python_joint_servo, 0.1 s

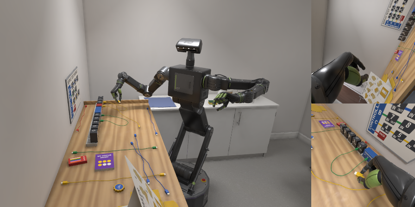R joints -21 41 60 113 73 -94 4, 289 -502 145, 4 34 -94, 97 -24 -5, 2, tips 18 34 124, 16 58 125, 6 45 63, -10 43 56, -22 42 51. L joints 89 121 -91 128 -1 27 57, 367 367 329, 83 -18 -53, -28 70 -66, 6, tips 15 -32 124, 15 -63 125, 6 -43 74, -10 -40 66, -22 -39 59. Torso joints 441. Base. Camera 1538 770 781, -76 -54 -35, -59 81 3
right.servo_j([-0.365, 0.711, 1.054, 1.981, 1.269, -1.647, 0.070])
right.gripper.move(0.002)
right.move_thumb(0.018, 0.034, 0.124)
right.move_index(0.016, 0.058, 0.125)
right.move_middle(0.006, 0.045, 0.063)
right.move_ring(-0.010, 0.043, 0.056)
right.move_little(-0.022, 0.042, 0.051)
left.servo_j([1.554, 2.117, -1.589, 2.238, -0.013, 0.474, 1.002])
left.gripper.move(0.006)
left.move_thumb(0.015, -0.032, 0.124)
left.move_index(0.015, -0.063, 0.125)
left.move_middle(0.006, -0.043, 0.074)
left.move_ring(-0.010, -0.040, 0.066)
left.move_little(-0.022, -0.039, 0.059)
torso.move(0.441)
base.move(0.000, 0.000, 0.000)

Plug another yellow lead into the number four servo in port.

right.servo_j([-0.378, 0.677, 1.072, 1.996, 1.171, -1.608, 0.136])
right.gripper.move(0.000)
right.move_thumb(0.019, 0.044, 0.121)
right.move_index(0.018, 0.048, 0.122)
right.move_middle(0.006, 0.044, 0.063)
right.move_little(-0.021, 0.041, 0.051)
left.move_thumb(0.016, -0.031, 0.124)
left.move_middle(0.006, -0.044, 0.074)
left.move_ring(-0.010, -0.040, 0.065)
left.move_little(-0.021, -0.039, 0.059)
base.move(0.000, 0.000, 0.001)
